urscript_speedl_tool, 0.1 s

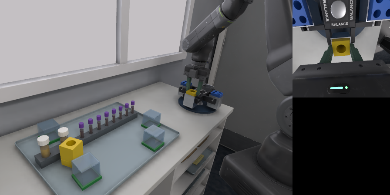R 258 339 852, 0 100 0, 76 0 -65, 47. Base. Camera 1264, 3 42 91, 100 -8 0

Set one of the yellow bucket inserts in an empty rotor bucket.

speedl(in_tool([0.004, 0.002, -0.002, 0.00, 0.00, 0.00]), a=5)
rq_move(123)
set_base([0.000, 0.000, 0.00])
